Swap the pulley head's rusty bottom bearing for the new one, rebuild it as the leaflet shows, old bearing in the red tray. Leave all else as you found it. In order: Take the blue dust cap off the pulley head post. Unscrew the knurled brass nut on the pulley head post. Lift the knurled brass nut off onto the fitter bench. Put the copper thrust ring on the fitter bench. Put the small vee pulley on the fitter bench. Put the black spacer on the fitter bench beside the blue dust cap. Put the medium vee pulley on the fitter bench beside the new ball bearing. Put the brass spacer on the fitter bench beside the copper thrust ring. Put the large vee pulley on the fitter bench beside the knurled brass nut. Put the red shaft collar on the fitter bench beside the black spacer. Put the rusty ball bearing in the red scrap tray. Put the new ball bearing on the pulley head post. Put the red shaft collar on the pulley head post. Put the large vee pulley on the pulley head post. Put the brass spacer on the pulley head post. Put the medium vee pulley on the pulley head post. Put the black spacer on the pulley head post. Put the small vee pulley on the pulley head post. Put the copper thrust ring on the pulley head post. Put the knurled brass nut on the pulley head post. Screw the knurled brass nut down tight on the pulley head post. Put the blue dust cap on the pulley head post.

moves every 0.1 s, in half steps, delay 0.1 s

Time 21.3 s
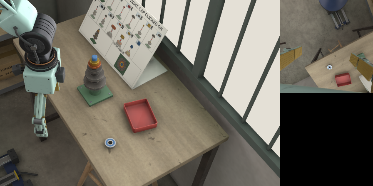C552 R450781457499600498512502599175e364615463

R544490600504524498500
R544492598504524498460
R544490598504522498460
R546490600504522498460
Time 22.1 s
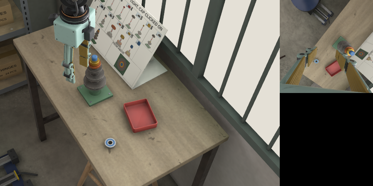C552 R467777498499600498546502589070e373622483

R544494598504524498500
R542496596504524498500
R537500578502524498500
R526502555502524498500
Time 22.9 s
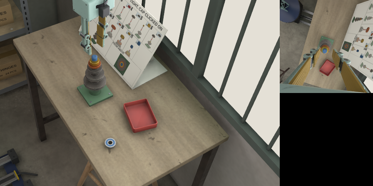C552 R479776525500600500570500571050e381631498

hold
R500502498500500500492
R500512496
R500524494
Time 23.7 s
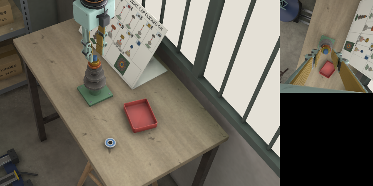C552 R479786522500600500570500571042e385635497

hold
R500504500
hold
R500500500500500500460
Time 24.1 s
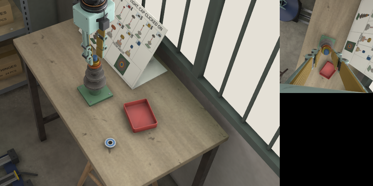C552 R479787522500600500570500571042e385635497

R500500500500500500460
R500500500500500500460
R500500500500500500460
hold
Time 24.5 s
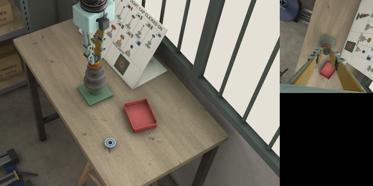C552 R479787522500600500570500571021e385635497

R500500500
R500498500
R500492500
R500488500
R500482500
R500478500
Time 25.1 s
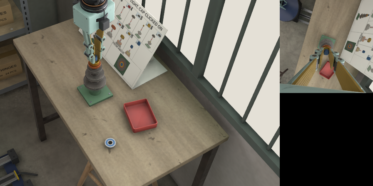C552 R479786522500600500570500571021e385634497

R500482500
R500486500
R500492500
hold
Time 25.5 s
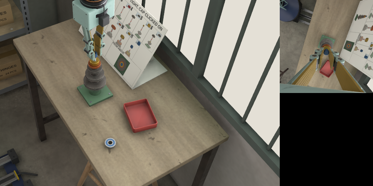C552 R479782522500600500570500571021e383633497

hold
R499494516500516500500
R499492534500532500500
R497506560498536500500
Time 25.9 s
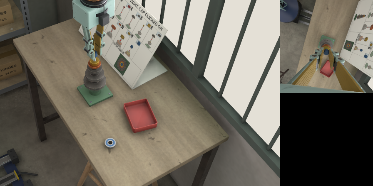C552 R479781524500600500576500565021e383633498

R499530580500536500500
R500556584500536500500
R499576570502536500500
R500590554504536498500
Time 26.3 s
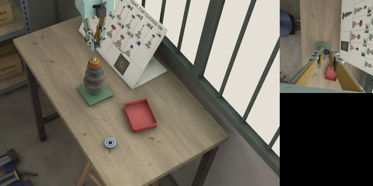C552 R479790541499600498591502541021e388641510

R498596540504536496500
R499600530502536498500
R499604522502536498500
R501606514502536498500
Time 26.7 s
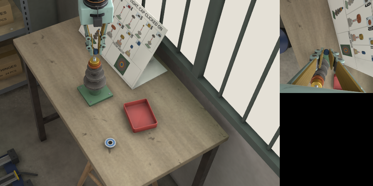C552 R478811550499600499599501514021e396653517

R500602508502536496500
R500590504502532496500
R498576500502526498500
R500548498500514498500
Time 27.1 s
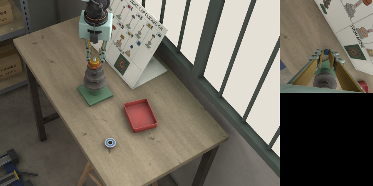C552 R478832552499600500599501488021e403665520

R500524500500504498500
R500506500
hold
hold
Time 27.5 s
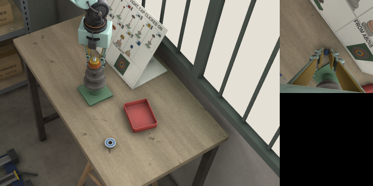C552 R478837551500600500599500484021e404666521

R500500500500500500516
hold
hold
hold
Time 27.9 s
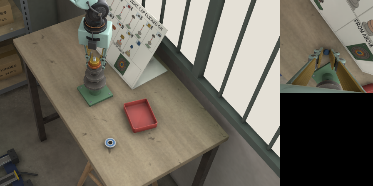C552 R478837551500600500599500484037e404666521

R500498500
R500484500
R500466500500502500514
R500438498500512500500
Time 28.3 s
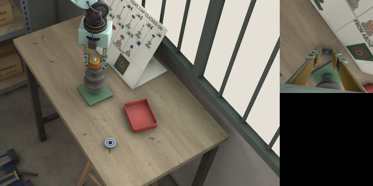C552 R478835551500600500599500484037e402664520

R500416498500524502500
R498402494500530502500
R500400490500532500500
R501400484500532502500
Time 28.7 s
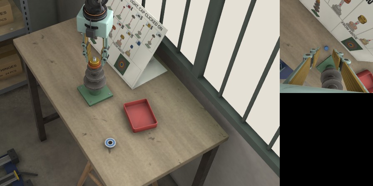C552 R478816550501600500594499466051e394652516

R501402480500532502500
R501406472500532502500
R502408464500532502500
R504414450498532502500
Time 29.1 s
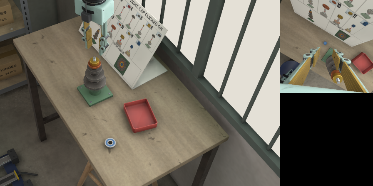C552 R478797546501600501584500446051e388643511

R503426438498532502500
R501450426500532502500
R501480420500532502500
R503522434498532502500
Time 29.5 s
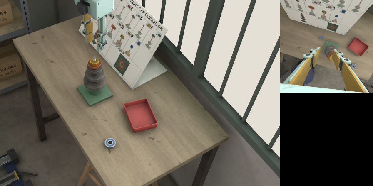C552 R479781531501600501566500425051e382633499

R502550456498530502500
R501554478498524502500
R500540492498518500500
R500520500
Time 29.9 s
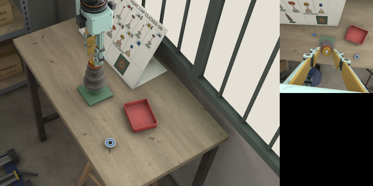C552 R479790522500600501549501413051e387637497

R500506500498502500500
hold
hold
R498500500500500500460
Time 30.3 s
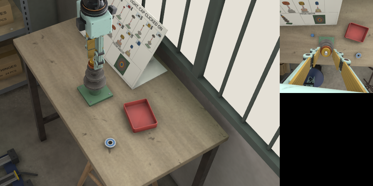C552 R479791522500600500547500411051e387637497

R498500500500500500460
R500500500500500500460
R500500500500500500460
hold
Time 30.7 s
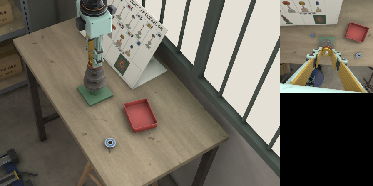C552 R479791522500600500546500411035e387637498

R502500500
R502500500500494500500
R502500500500466500500
R502500500500434500500
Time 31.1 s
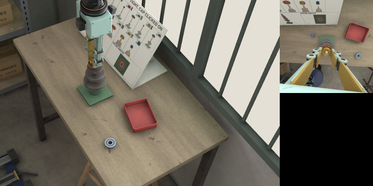C552 R479791522500600500555500417035e387637498

R502500500500418500500
R502500500500416500500
R502500500500418500500
R500500500500418500500
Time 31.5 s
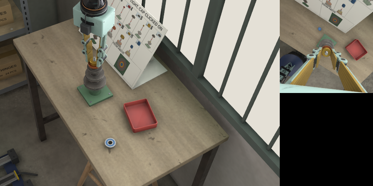C552 R479791522500600500593500464035e387637498

R500500500500418500500
R500500500500420500500
R500500500500420500500
R500500500500420500500
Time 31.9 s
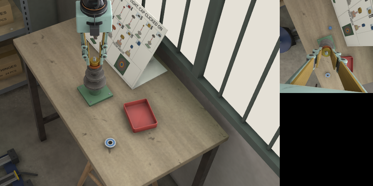C552 R479791522500600500597500526035e387637498

R500500500500420500500
R500500500500420500500
R500500500500422500500
R500500500500420500500
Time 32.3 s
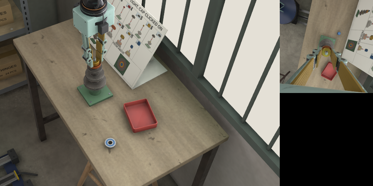C552 R479791522500600500569500572035e387637498

R500500500500420500500
R500500500500420500500
R500500500500420500500
R500500500500420500500
